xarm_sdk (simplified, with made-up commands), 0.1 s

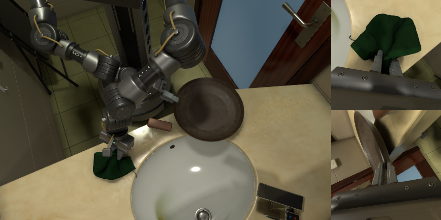R 420 385 842, 2 87 -50, -1 -49 -87, 8. L 681 224 824, 38 -9 -92, -24 -97 0, 18. Camera 826 455 1656, -40 -11 -91, -23 97 -1
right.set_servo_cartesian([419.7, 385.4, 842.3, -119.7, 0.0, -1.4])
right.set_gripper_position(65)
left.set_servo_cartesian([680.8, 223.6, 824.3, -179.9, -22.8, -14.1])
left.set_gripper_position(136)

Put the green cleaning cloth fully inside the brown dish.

right.set_servo_cartesian([420.0, 385.6, 842.9, -119.1, 0.0, -1.4])
right.set_gripper_position(55)
left.set_servo_cartesian([680.5, 225.9, 821.0, -180.0, -22.7, -13.9])
left.set_gripper_position(67)
